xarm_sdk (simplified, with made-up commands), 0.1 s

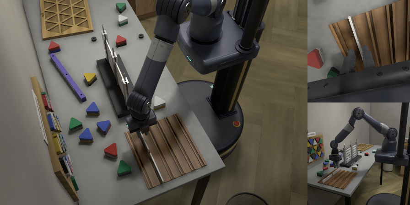R 492 318 67, -1 0 -100, -100 -1 1, 19. Base. Camera 676 913 1167, -21 -53 -82, -93 38 -1
arm.set_servo_cartesian([492.0, 317.8, 66.8, 179.5, 0.2, -89.4])
arm.set_gripper_position(144)
base.move(0.0, 0.0, 0.0)

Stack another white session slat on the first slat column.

arm.set_servo_cartesian([491.7, 318.2, 45.7, 179.5, 0.1, -89.4])
